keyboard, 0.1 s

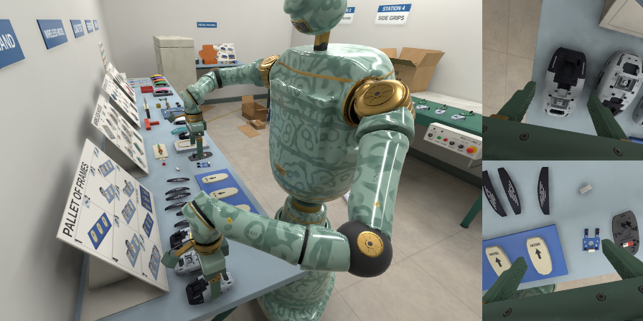R -177 451 870, 0 100 0, -40 0 92, 110. L -66 539 353, 0 100 0, -40 0 92, 76. Base. Camera 583, 1 51 86, 100 -2 0

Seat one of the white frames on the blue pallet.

L> f7
